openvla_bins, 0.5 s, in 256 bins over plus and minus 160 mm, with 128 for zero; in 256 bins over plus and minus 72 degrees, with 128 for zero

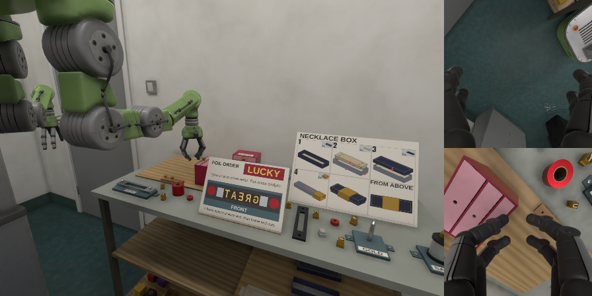R -136 39 988, -1 96 28, -93 10 -35, 24, tips 18 -20 147, 18 20 147, -18 20 146, -18 -20 146. L -877 -21 1105, 0 96 28, 43 26 -87, 126, tips 18 84 140, 18 -84 141, -18 -84 141, -18 84 141. Base. Camera 456, 1 -96 -28

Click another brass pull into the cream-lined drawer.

61 178 133 128 128 128 49 128 128 128 128 128 128 128 128 128 128 128 128 128 128 128 128 128 128 255 128 128 128 128 128 128 128 128 128 128 128 128 128 128 128
